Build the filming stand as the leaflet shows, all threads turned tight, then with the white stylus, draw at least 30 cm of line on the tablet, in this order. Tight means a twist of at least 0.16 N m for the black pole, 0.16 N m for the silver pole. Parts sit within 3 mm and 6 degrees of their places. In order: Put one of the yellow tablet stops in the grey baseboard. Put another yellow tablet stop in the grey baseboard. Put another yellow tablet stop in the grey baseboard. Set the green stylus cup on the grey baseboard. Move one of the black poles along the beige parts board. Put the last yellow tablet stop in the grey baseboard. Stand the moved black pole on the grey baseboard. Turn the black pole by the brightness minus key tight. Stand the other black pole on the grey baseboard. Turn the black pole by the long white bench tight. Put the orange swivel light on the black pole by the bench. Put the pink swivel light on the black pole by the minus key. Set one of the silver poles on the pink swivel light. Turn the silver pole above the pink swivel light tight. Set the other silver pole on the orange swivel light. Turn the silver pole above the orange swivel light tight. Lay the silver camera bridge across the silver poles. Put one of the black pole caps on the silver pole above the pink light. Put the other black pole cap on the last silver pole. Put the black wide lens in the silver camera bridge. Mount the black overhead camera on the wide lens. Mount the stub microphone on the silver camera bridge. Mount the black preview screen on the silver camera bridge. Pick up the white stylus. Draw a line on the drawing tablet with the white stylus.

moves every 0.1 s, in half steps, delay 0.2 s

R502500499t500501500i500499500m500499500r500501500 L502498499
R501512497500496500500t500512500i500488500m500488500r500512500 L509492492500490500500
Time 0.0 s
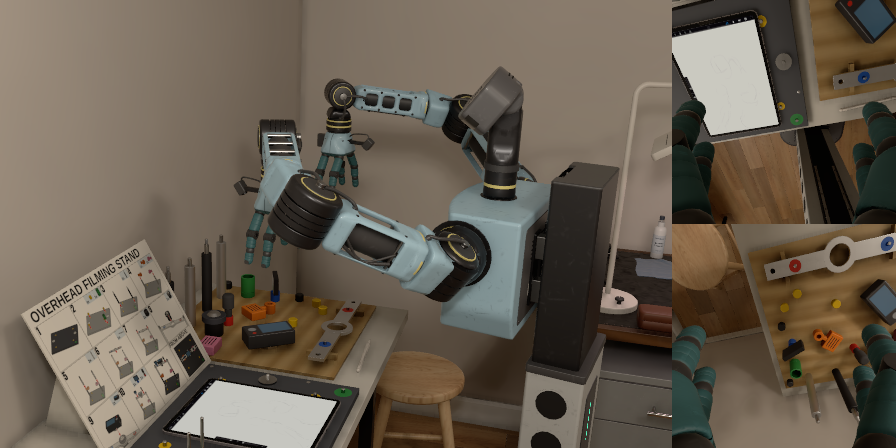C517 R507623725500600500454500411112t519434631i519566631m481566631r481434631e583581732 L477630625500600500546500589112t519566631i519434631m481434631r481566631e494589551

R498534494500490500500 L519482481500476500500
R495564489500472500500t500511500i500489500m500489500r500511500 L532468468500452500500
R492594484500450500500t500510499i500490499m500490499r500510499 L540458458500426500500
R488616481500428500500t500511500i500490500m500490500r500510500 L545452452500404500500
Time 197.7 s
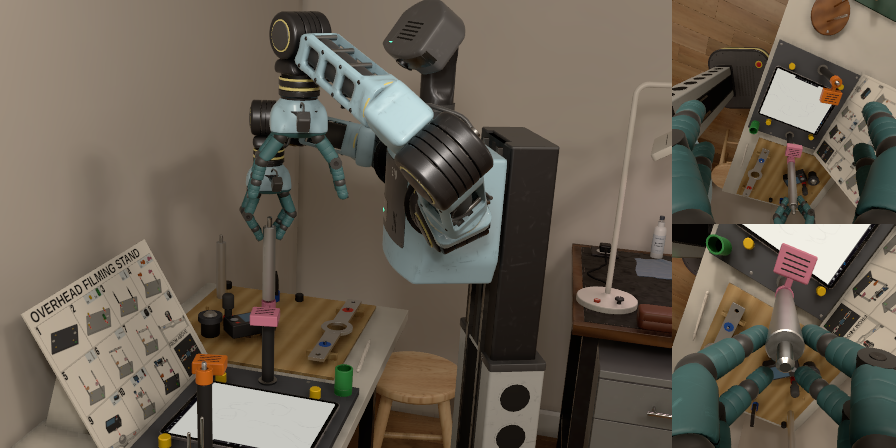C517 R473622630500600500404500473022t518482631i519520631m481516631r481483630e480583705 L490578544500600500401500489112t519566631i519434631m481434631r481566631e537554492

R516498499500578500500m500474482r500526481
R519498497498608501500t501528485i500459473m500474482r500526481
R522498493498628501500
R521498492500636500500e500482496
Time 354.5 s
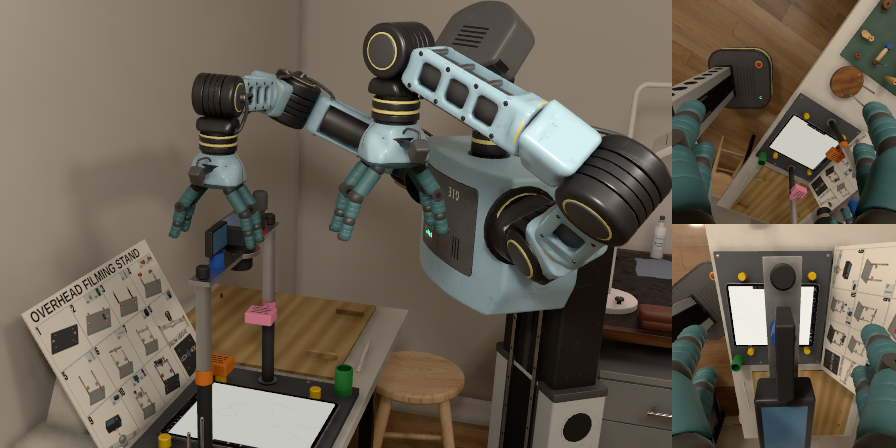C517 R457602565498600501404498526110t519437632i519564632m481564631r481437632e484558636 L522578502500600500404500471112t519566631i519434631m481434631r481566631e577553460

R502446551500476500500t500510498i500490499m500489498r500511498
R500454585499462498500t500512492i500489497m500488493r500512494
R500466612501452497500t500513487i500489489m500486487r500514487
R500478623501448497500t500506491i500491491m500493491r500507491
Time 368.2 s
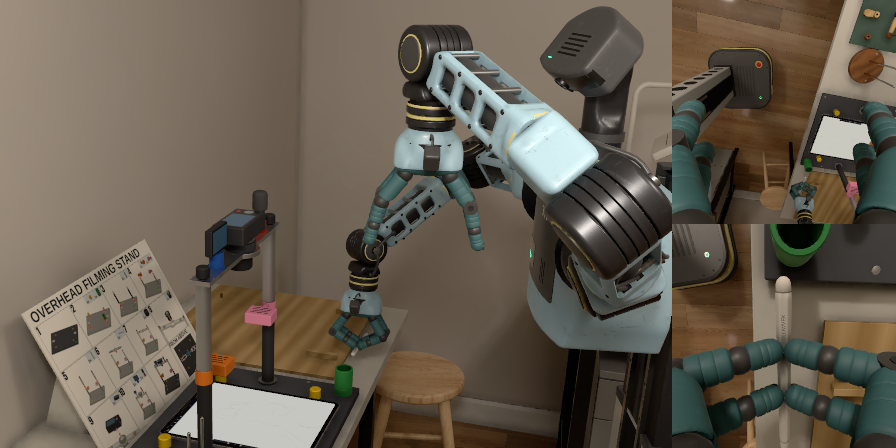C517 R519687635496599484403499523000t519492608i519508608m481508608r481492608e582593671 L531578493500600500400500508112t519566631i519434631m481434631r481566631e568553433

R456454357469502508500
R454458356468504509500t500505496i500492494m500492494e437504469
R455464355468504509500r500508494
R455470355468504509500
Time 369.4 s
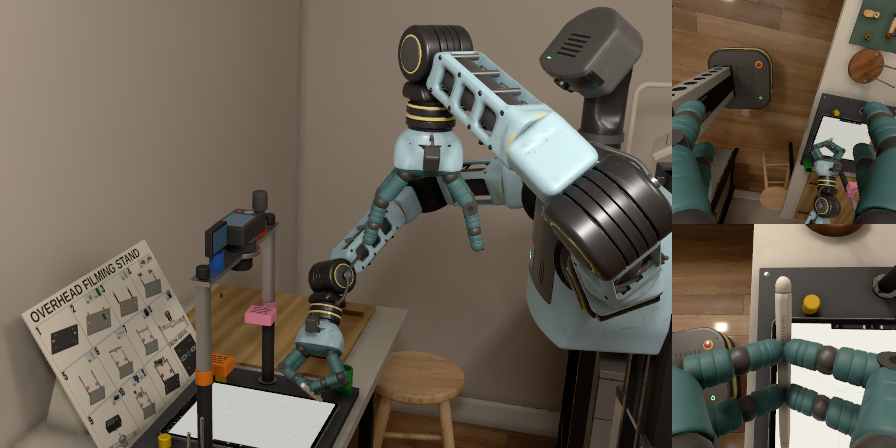C517 R496679567484579441404500526000t519493608i519508608m481508608r481492608e552601651 L531578493500600500400500508112t519566631i519434631m481434631r481566631e568553433

Rt500509493i500487489m500487489r500513489
hold
Rt500509492i500486488m500486488r500514488
R502500499
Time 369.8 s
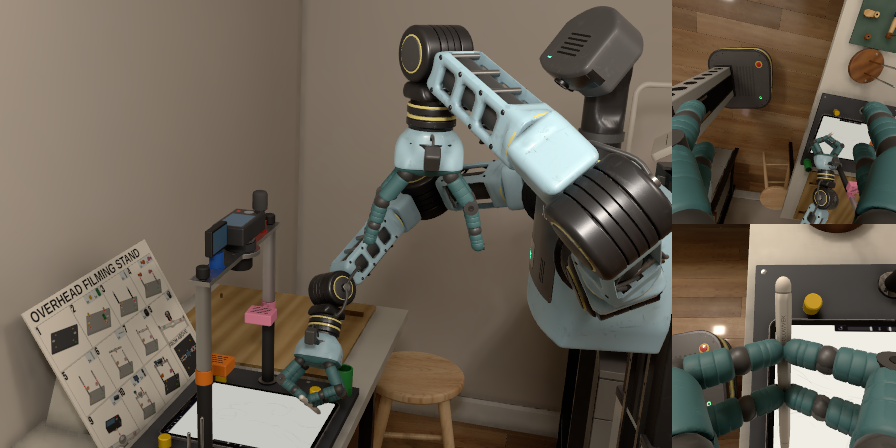C517 R496683567483578440404500527000t519493608i519507608m481507608r481493608e552605649 L532578493500600500400500508112t519566631i519434631m481434631r481566631e568553433

R502506499498502501500t500510492i500485487m500485487r500515487
R500512500
R500514500t500511491i500485486m500484485r500516485
R499512503
R500506512t500511490i500484485m500483484r500516484
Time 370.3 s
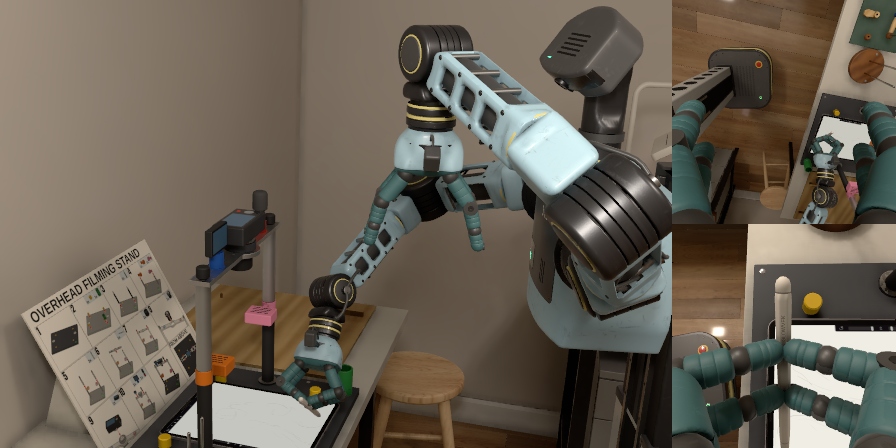C517 R496685566482578440404499527000t519493608i519507608m481507608r481493608e552605649 L532578493500600500400500508112t519566631i519434631m481434631r481566631e568553433

R501502523
R499502539t500512489i500483483m500483483r500517483
R492502548
R481502552i500482482m500482482r500518482
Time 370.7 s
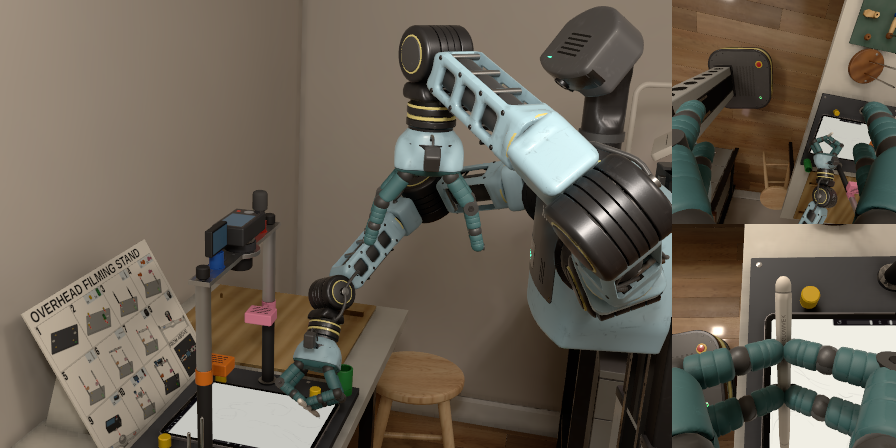C517 R495686569482578440404499528000t519493608i519507608m481507608r481493608e552606649 L532578493500600500400500508112t519566631i519434631m481434631r481566631e568553433

R469500548
R456500531t500513488i500481481m500481481r500519481
R448500512
R445500488t500513487i500481480m500481480r500519479
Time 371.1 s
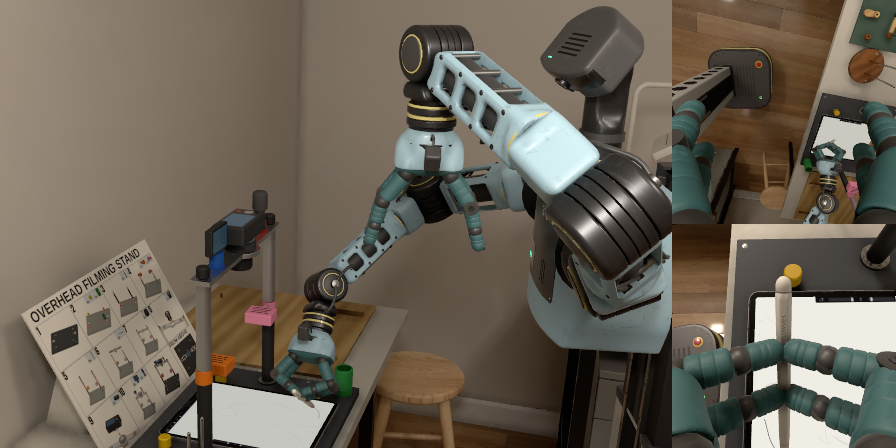C517 R492686577482578440404500528000t519493608i519507608m481507608r481493608e555607652 L532578493500600500400500508112t519566631i519434631m481434631r481566631e568553433

R450500470
R458500456498500501500t500514486i500480478m500480479r500520478
R464498447
R472498442i500479477m500480478r500520477
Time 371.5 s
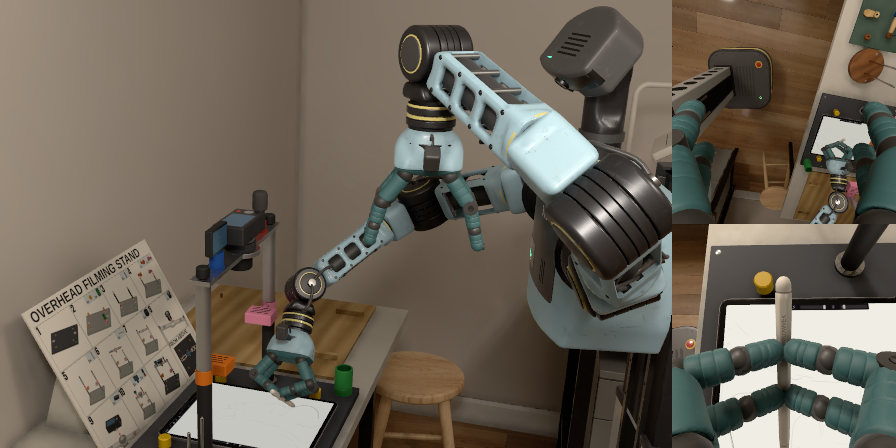C517 R482686575483578440404500527000t519493608i519507608m481507607r481493607e551610646 L531578493500600500400500508112t519566631i519434631m481434631r481566631e568553433

R480498439
R488500437t500515485i500479476m500479477r500521476
R495500437
R502500437t500516484i500478475m500478475r500521475e482500461
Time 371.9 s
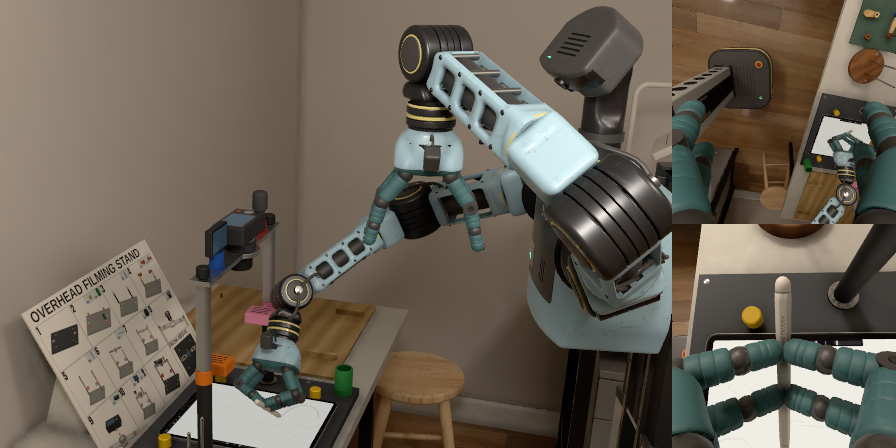C517 R477686567483578440404500527000t519493608i519507608m481507608r481493608e546611637 L531578493500600500400500508112t519566631i519434631m481434631r481566631e568553433

R511498439e483496466
R524498444t500516483i500478473m500478474r500522473e486492478
R538498455
R552500477
